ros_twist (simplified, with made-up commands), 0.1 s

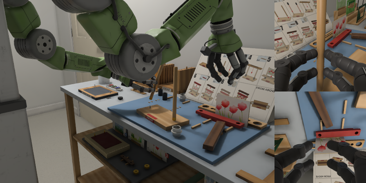R 506 -216 215, 34 -1 -94, 4 100 0, 23, tips 18 -19 147, 18 19 147, -18 19 147, -18 -19 147. L 488 114 127, 67 -67 -31, -73 -67 -15, 8, tips 18 12 146, 18 -12 146, -18 -11 146, -18 13 147. Base. Camera -145 -593 381, 58 76 -29, 79 -62 -2

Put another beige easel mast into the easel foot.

right_twist: {linear: {x: 0.000, y: 0.000, z: 0.000}, angular: {x: 0.00, y: 0.00, z: 0.00}}
right_gripper: {position: 0.023}
right_thumb: {thumb_x: 0.000, thumb_y: 0.000, thumb_z: 0.000}
right_index: {index_x: 0.000, index_y: 0.000, index_z: 0.000}
right_middle: {middle_x: 0.000, middle_y: 0.000, middle_z: 0.000}
right_ring: {ring_x: 0.000, ring_y: 0.000, ring_z: 0.000}
left_twist: {linear: {x: -0.086, y: -0.018, z: 0.030}, angular: {x: -0.74, y: -0.26, z: 0.04}}
left_gripper: {position: 0.000}
left_thumb: {thumb_x: 0.000, thumb_y: 0.000, thumb_z: 0.000}
left_index: {index_x: 0.000, index_y: 0.000, index_z: 0.000}
left_middle: {middle_x: 0.000, middle_y: 0.000, middle_z: 0.000}
left_ring: {ring_x: 0.000, ring_y: 0.000, ring_z: 0.000}
cmd_vel: {linear: {x: 0.000, y: 0.000}, angular: {z: 0.00}}
